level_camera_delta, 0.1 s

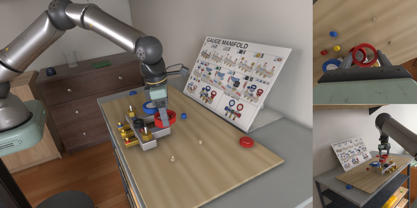R -6 338 553, 12 99 0, -2 0 -100, 73. Camera 439, -5 46 88, 99 11 0

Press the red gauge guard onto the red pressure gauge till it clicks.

R492501526500500500491
